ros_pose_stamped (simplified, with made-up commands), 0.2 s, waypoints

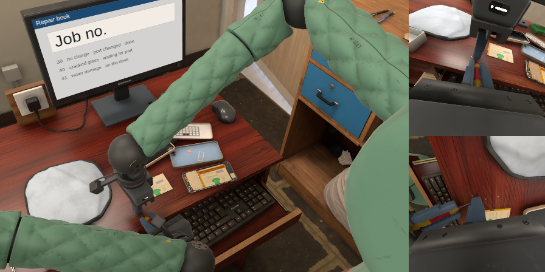R 622 49 14, 0 0 -100, 99 10 0, 0. L 570 43 21, 91 9 -40, 10 -100 0, 13. Base. Camera 95 211 824, 58 -40 -71, -53 -85 4
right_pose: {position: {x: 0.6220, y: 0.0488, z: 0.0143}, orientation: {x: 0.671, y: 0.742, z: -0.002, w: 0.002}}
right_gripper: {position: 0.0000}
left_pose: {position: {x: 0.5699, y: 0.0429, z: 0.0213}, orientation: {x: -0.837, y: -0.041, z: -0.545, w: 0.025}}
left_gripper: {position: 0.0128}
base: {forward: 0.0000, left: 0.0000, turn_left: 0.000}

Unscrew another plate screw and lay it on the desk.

right_pose: {position: {x: 0.6219, y: 0.0485, z: 0.0126}, orientation: {x: 0.671, y: 0.742, z: -0.002, w: 0.002}}
left_pose: {position: {x: 0.5657, y: 0.0427, z: 0.0226}, orientation: {x: -0.837, y: -0.042, z: -0.546, w: 0.025}}
left_gripper: {position: 0.0000}
